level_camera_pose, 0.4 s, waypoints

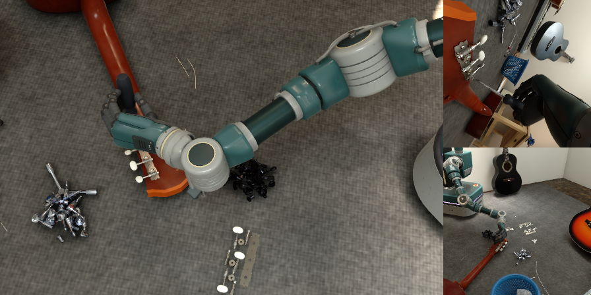R -106 857 533, -23 26 94, -97 5 -25, 19, tips 4 28 123, 21 60 125, 4 63 126, -12 63 124, -28 60 109. Camera 1004, 7 88 46, 100 -8 0
R473714383477526594403505475019t500500500i500500500m500500500r500500500l500500500

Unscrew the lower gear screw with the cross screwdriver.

R474714383498524597400507496003t504523493i499490497m500493497r500495498
